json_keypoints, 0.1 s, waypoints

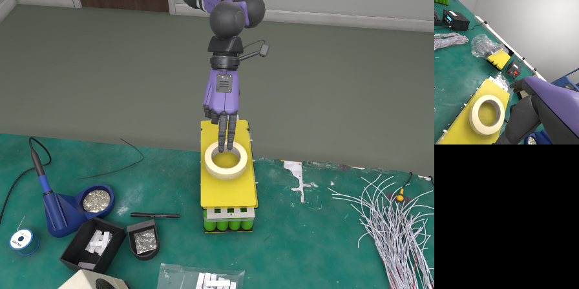R 510 219 274, 0 -1 -100, 100 4 0, 93, tips 17 -19 118, 23 117 113, 3 120 119, -8 27 83, -17 28 73. Base. Camera 1039 248 883, -61 -6 -79, -11 99 1
{"arm": {"points": [510.6, 220.5, 394.4, 453.9, 216.8, 274.6, 566.9, 221.9, 274.3], "thumb": [16.5, -19.3, 117.9], "index": [22.6, 117.2, 112.6], "middle": [3.5, 119.7, 119.2], "ring": [-8.3, 26.7, 82.6], "little": [-16.6, 28.0, 72.9]}, "base": [0.0, 0.0, 0.000]}

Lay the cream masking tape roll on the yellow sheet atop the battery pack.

{"arm": {"points": [511.6, 219.7, 393.8, 454.3, 216.6, 274.2, 567.2, 221.7, 273.4], "thumb": [16.8, -18.8, 118.0], "index": [22.6, 117.2, 112.3], "middle": [3.6, 119.7, 119.2], "ring": [-8.3, 26.1, 82.4], "little": [-16.2, 28.2, 73.4]}, "base": [0.0, -0.4, 0.000]}
